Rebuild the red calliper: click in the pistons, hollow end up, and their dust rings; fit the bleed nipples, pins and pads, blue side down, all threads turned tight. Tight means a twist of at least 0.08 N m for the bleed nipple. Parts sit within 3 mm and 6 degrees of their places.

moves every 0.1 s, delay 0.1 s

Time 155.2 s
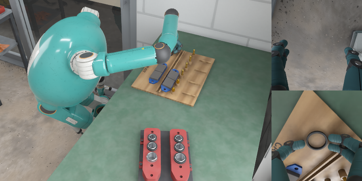C543 R543732580500600500596500528045t500468630i512530631m488530631e523681509 L432893650501600500506500400126t500575645i512426647m488426647e409765666

Rt500506500i500495500m500495500
Rt500506500i500495500m500495500
Rt500500501i500499500m500495500
Rt500501499i500498499m500499499
Rt500503498m500498498
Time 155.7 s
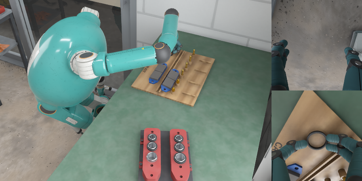C543 R543732580500600500596500528038t500471630i512527631m488526631e523681509 L432893650501600500506500400126t500575645i512426647m488426647e409765666

Rm500499499
Ri500497499m500498499
Rm500497499
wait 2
R498493491e499493491
R496485479500501501500e498488478
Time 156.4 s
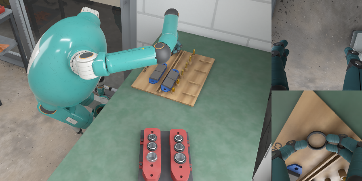C543 R543732580500600500596500528038t500472630i512527631m488527631e523681509 L432893650501600500506500400126t500575645i512426647m488426647e409765666

R493477461500502501500
R491473446500503500500
R489469437500503500500
R489468435500504501500
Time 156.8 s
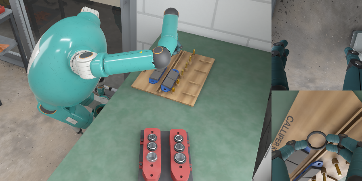C543 R539722562501600501597499525038t500472630i512527631m488527631e522675494 L432893650501600500506500400126t500575645i512426647m488426647e409765666

R489475434500504501500e477489441
R489485433500504501500e472492442
R488492433499503501500
R488496434499503501500
